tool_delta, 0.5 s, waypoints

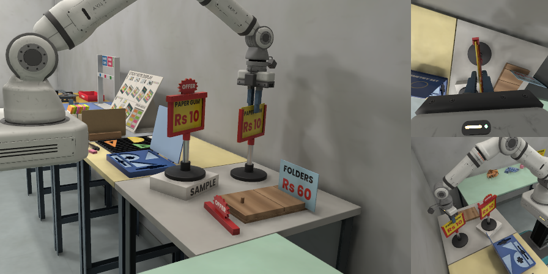R 164 193 1250, -1 100 -1, 80 0 -60, 12. Base. Camera 423, 1 23 97, 100 -4 0

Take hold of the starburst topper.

R480519465500501497516 B500500500
